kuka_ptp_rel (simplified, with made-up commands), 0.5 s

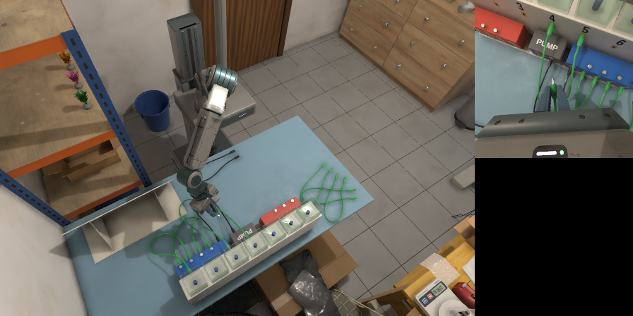R joints 11 43 -35 91 56 56 -98, 600 -276 159, 35 18 -92, 45 -89 -1, 11. Torso joints 509. Base. Camera 1020 -444 1266, -45 29 -84, 52 85 2

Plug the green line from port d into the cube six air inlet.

PTP_REL {A1 3.75, A2 13.16, A3 -3.08, A4 -19.92, A5 2.15, A6 -0.76, A7 25.74}
GRIP(0.1)
